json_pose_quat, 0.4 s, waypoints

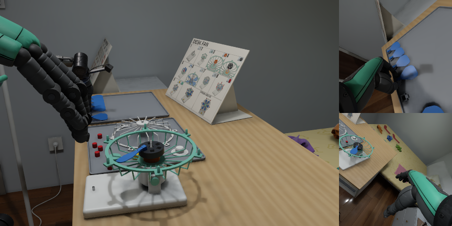R 419 -239 322, 0 0 -100, 91 42 0, 96, tips 15 -12 123, 21 106 124, 4 106 125, -13 107 122, -28 104 102. L 221 700 30, 1 0 -100, 29 -96 0, 6, tips 15 -32 124, 16 -62 126, 6 -44 74, -10 -40 66, -22 -39 60. Base. Camera 574 -510 442, -2 94 -34, 100 2 -1
{"right": {"position": [0.419, -0.239, 0.322], "rotation": [0.001, 0.541, 0.841, -0.001], "gripper": 0.096, "thumb": [0.015, -0.012, 0.123], "index": [0.021, 0.106, 0.124], "middle": [0.004, 0.106, 0.125], "ring": [-0.013, 0.107, 0.122], "little": [-0.028, 0.104, 0.102]}, "left": {"position": [0.221, 0.700, 0.030], "rotation": [0.000, -0.989, -0.147, -0.003], "gripper": 0.006, "thumb": [0.015, -0.032, 0.124], "index": [0.016, -0.062, 0.126], "middle": [0.006, -0.044, 0.074], "ring": [-0.010, -0.040, 0.066], "little": [-0.022, -0.039, 0.060]}, "base": [0.000, 0.000, 0.000]}

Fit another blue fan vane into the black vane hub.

{"right": {"position": [0.420, -0.239, 0.322]}, "left": {"position": [0.221, 0.700, 0.026], "rotation": [0.001, -0.989, -0.147, -0.003], "gripper": 0.005, "index": [0.016, -0.059, 0.126], "ring": [-0.010, -0.040, 0.065], "little": [-0.021, -0.039, 0.060]}}
